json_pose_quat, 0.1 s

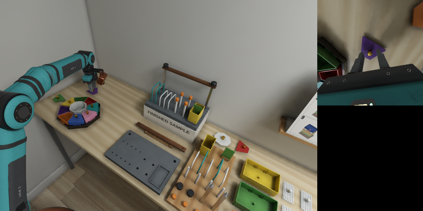R 915 9 37, 0 0 -100, 100 -2 0, 36. Base. Camera 45 -512 764, 73 5 -68, 13 -99 7
{"arm": {"position": [0.915, 0.009, 0.037], "rotation": [0.002, -0.713, -0.702, -0.001], "gripper": 0.036}, "base": [0.000, 0.000, 0.000]}

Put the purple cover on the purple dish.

{"arm": {"position": [0.915, 0.009, 0.028], "rotation": [0.001, -0.713, -0.702, -0.001]}}
